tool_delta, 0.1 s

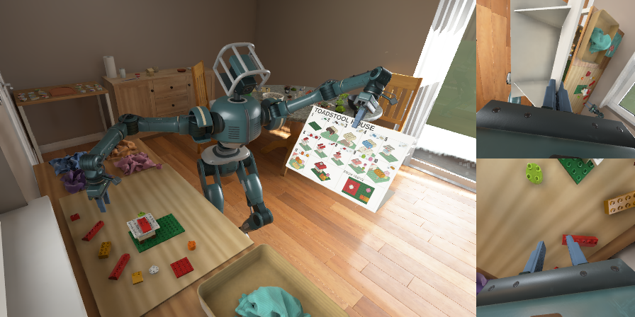R -522 727 839, 3 100 2, 10 2 -99, 41. L 487 398 982, -37 87 -33, -64 -50 -58, 3. Base. Camera 828, 2 50 87, 100 -3 0

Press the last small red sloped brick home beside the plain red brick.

R475472503500499540500 L500500499499500500497
